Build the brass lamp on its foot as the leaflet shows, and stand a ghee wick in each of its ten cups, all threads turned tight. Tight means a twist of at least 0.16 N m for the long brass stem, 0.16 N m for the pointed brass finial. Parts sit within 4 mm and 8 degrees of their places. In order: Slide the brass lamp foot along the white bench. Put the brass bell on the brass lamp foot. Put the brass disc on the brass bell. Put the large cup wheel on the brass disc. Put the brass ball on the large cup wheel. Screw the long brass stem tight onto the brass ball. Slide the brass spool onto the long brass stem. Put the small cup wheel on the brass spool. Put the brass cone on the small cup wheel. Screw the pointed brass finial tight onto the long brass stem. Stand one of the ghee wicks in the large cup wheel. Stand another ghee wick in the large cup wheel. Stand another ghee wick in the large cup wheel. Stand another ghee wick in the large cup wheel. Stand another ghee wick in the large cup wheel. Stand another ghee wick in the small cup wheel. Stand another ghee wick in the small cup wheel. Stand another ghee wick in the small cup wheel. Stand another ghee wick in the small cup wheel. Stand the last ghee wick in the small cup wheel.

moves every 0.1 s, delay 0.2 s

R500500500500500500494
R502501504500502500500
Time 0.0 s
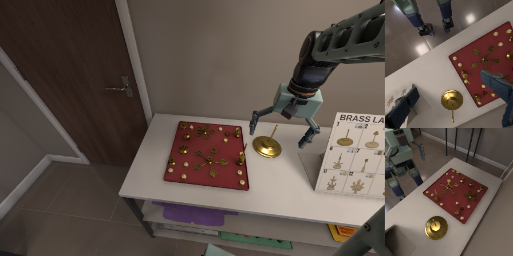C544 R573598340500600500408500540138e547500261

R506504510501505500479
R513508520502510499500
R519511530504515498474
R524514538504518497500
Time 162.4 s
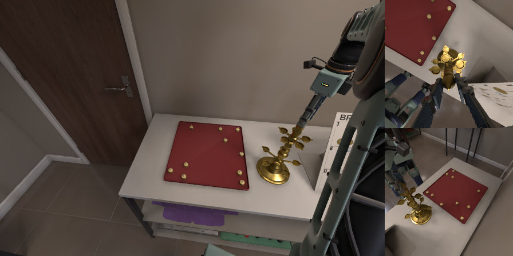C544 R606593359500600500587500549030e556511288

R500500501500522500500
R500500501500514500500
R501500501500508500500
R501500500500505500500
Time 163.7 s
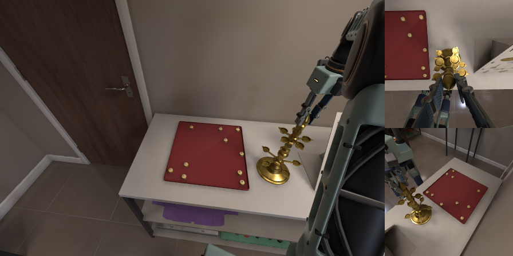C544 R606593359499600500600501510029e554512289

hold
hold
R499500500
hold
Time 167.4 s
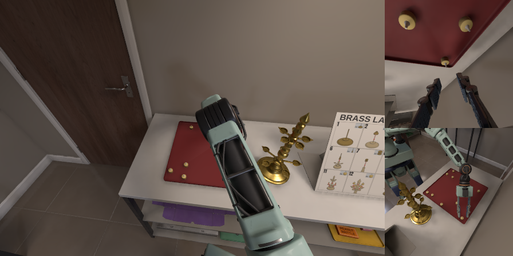C544 R575659428561571536450500586041e520566327

hold
hold
R500510500
R500520501
R500524501
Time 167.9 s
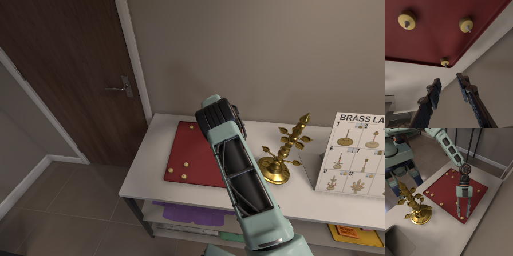C544 R575660428561571536450500586041e520567328

R500520500
R500512499
R500504500
hold
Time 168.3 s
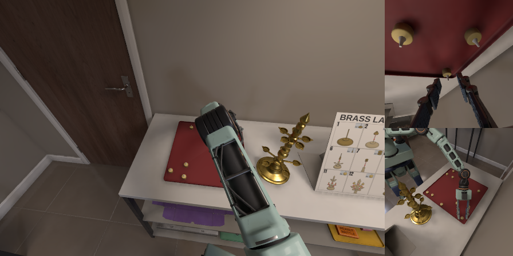C544 R575668428561571536450500586041e519573329

R500500500500500500479
hold
hold
hold
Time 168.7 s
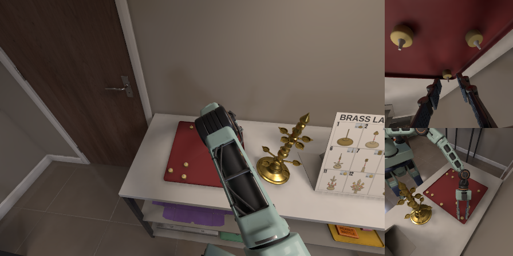C544 R575669428561571536450500586032e519573329

hold
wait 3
R500500500500500500505
hold
hold
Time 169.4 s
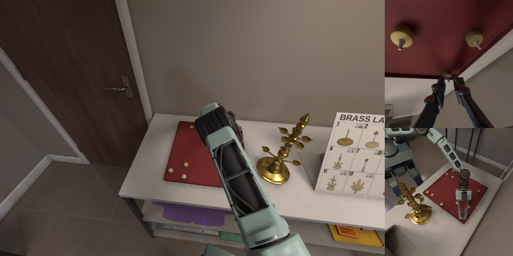C544 R575669428561571536450500586021e519573329

hold
R500501500
R500503500
R500503500500500500495
hold
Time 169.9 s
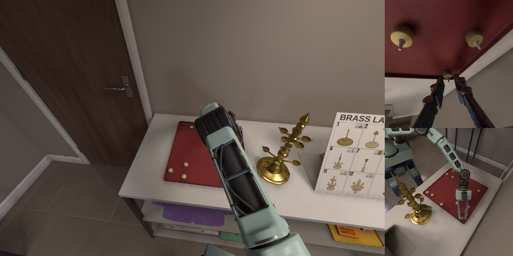C544 R575669428561571536450500586025e519574329

hold
R500500500500500500497
hold
hold
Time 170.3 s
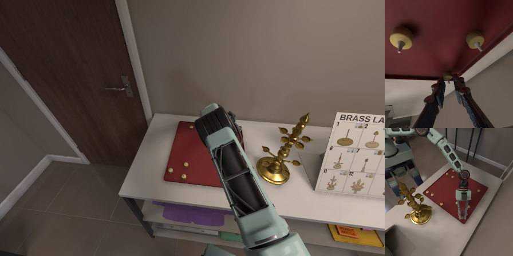C544 R575669428561571536450500586021e519574329

R500500500500500500496
R500500500500500500509
hold
hold
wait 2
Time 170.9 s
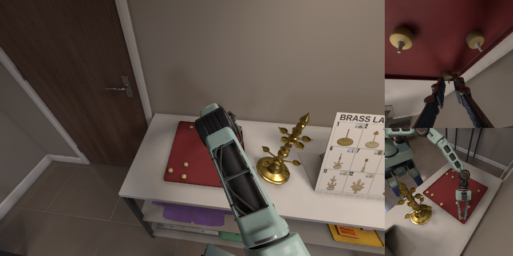C544 R575669428561571536450500586021e519574329

R500493500
R501486499500501500500
R502480496500505500500
R505479491500510500500
R511475482500515500500
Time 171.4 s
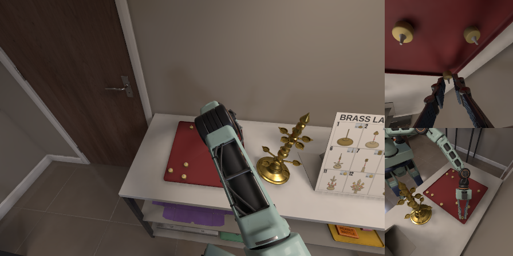C544 R575664427562571534452500588021e519571328

R518472472500520500500
R522470465500523500500
R523473462499524500500
R526475460499526500500
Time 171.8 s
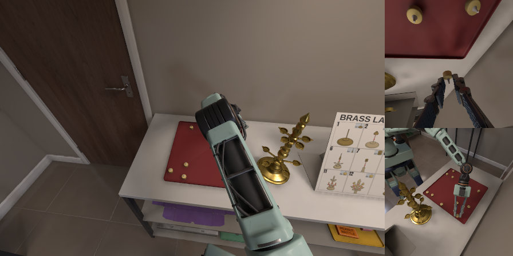C544 R582653416569571517478499597021e520564327

R528478459499526500500
R531482458499525499500
R533487458499525499500
R535493460500525500500
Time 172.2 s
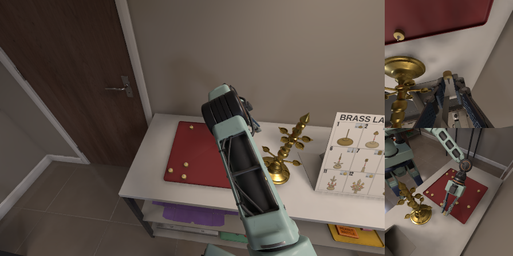C544 R593643398570571490515499599021e525559326

R536499463500524500500
R536503466499523500500
R531506472499520500500
R521506482500513500500
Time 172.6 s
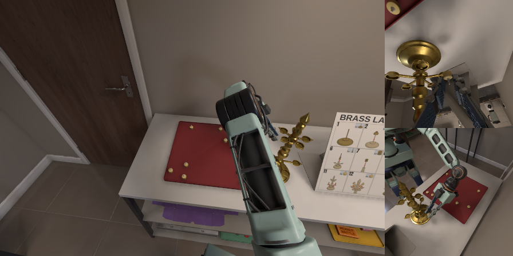C544 R608642381561571465549500587021e535561329

R513504489500508500500
R506502495500504500500
R503502498500502499500
hold
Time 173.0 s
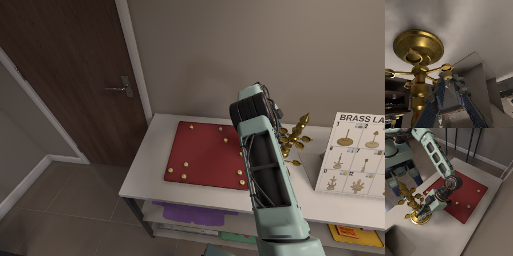C544 R615644375556571457561500579021e542564330

R501500500500500500500
hold
hold
R499503500
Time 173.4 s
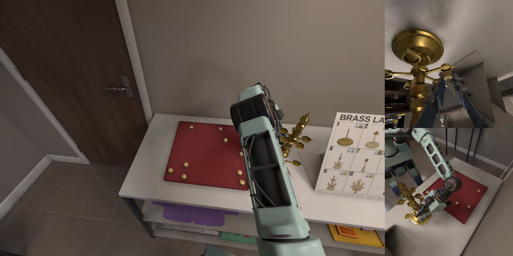C544 R615644375556571457562500579021e542565330

R499507500
R500509500
R500508500
R500505500
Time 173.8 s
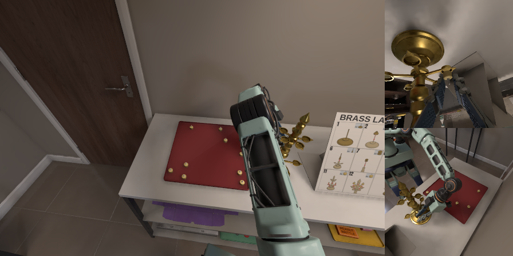C544 R615646375556571457562500579021e542566331

R500503500500500500511
hold
hold
hold
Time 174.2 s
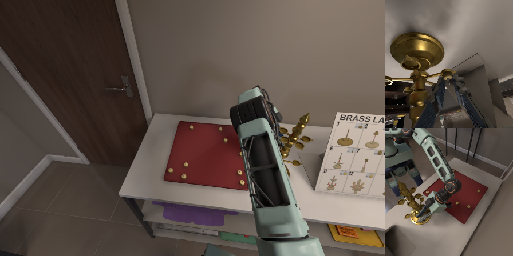C544 R615648375556571457562500579032e542567331

hold
hold
R495495504
R489491508500499500500
R486490510500496501500
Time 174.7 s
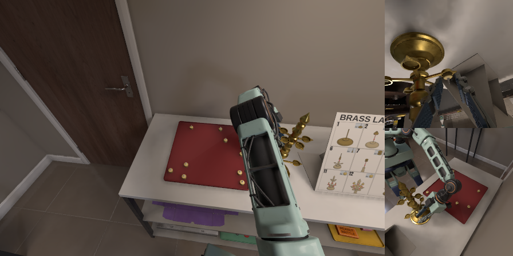C544 R614647376556571456562500579032e542567331

R483489512500492501500
R475488517501484501500
R466488522502478502500
R458491525501474503500
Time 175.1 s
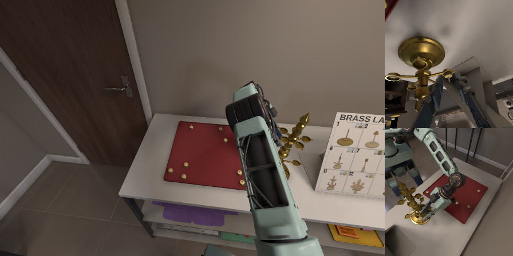C544 R606642382560572465551500586032e535562329

R455496526501472503503
R453500527501471503500
R452503526500471503500
R451506526500471504500
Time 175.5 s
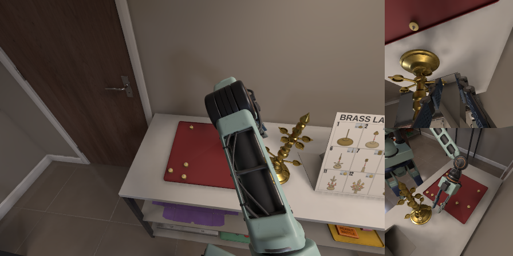C544 R588640393566575493512500599035e522550322

R451507525500471504500
R452508524499471503500
R451510523499471503500
R451512523499471504500
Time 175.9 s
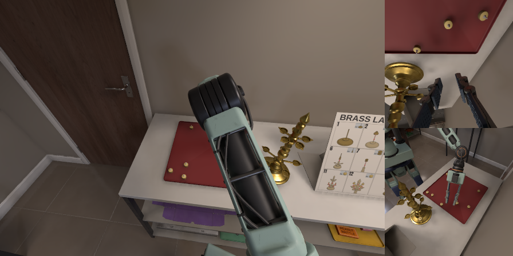C544 R566643405559578520468500595035e514544316

R452513523498471504503
R453513523498471503500
R452512523498471503500
R451512522497471502500
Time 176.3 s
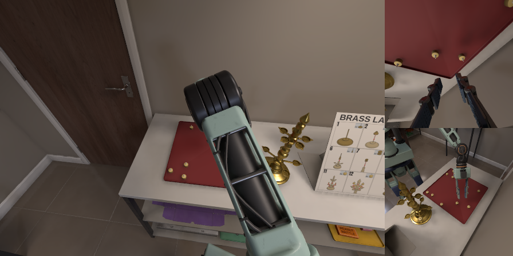C544 R545649415542581541430500572038e514543315

R452513522497471502500
R451514522497471502500
R452514522497471502500
R456512521497473502500
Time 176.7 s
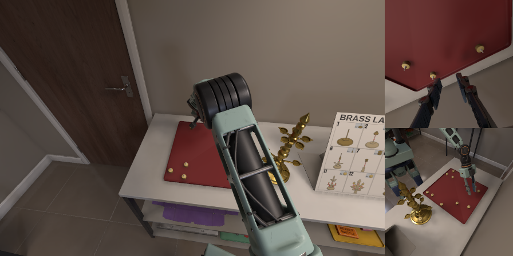C544 R524654425520584550406501535038e520546319

R463510517498477501500
R475507512499484501500
R485505507499491501500
R493502504499495501500
